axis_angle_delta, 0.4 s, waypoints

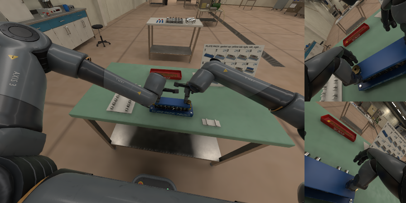R 584 -132 99, 2 0 -100, 98 -18 2, 69, tips 18 2 123, 27 88 124, 6 88 125, -16 88 121. L 548 39 99, 2 1 -100, -100 -9 -2, 43, tips 17 -17 123, 26 -76 125, 6 -76 124, -15 -76 121. Base. Camera 127 12 542, 65 9 -75, 14 -99 0

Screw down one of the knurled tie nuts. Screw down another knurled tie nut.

right position: 1.8 -1.6 0.0; rotation: 0.00 -0.02 1.00 14.9; gripper: 6.4; thumb: -0.2 0.5 0.1; index: 0.0 0.0 0.0; middle: 0.0 0.1 0.0; ring: 0.0 0.0 0.0
left position: 0.0 0.0 0.0; thumb: 0.0 0.0 0.0; index: 0.0 -0.1 0.0; middle: 0.0 0.0 0.0; ring: 0.0 0.0 0.0
base: 0.0 0.0 0.1
